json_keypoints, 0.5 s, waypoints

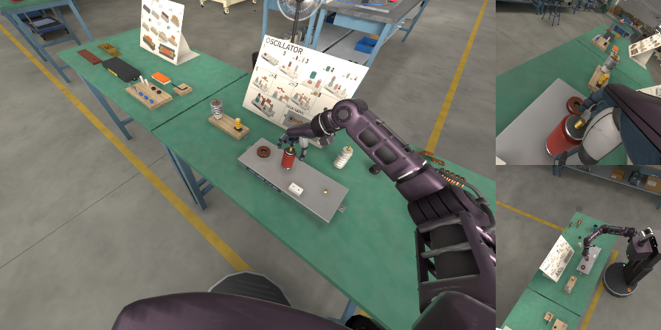R 522 -47 952, -17 9 -98, 48 88 0, 44, tips 13 1 104, 13 78 105, 5 37 62, -8 34 55, -18 33 50. Base. Head 11 54. Camera 124 12 1399, 58 11 -81, 19 -98 0
{"arm": {"points": [542.2, -57.6, 1069.5, 507.0, -75.1, 951.7, 537.5, -18.7, 951.6], "thumb": [12.5, 0.6, 104.4], "index": [12.6, 77.8, 105.2], "middle": [5.2, 36.9, 62.3], "ring": [-8.3, 34.1, 55.4], "little": [-17.8, 33.0, 50.2]}, "base": [0.0, 0.0, 0.000], "head": [0.190, 0.937]}

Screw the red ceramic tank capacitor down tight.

{"arm": {"points": [523.9, -45.4, 1073.1, 515.7, -77.3, 953.3, 527.8, -14.4, 952.9], "thumb": [12.6, -0.1, 104.2], "middle": [5.2, 36.9, 62.4], "ring": [-8.4, 34.1, 55.5], "little": [-17.6, 33.0, 50.2]}}
